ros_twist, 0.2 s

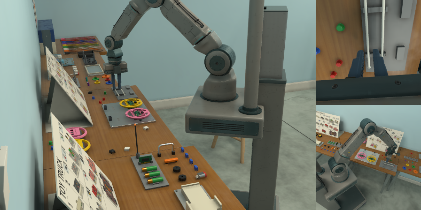R 582 -129 50, 0 1 -100, -84 -54 -1, 16. Base. Camera -95 1601 674, 24 -90 -37, -97 -25 -3

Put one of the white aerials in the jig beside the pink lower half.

twist: {linear: {x: 0.009, y: -0.009, z: -0.014}, angular: {x: -0.02, y: -0.01, z: -0.11}}
gripper: {position: 0.016}
cmd_vel: {linear: {x: 0.000, y: 0.000}, angular: {z: 0.00}}
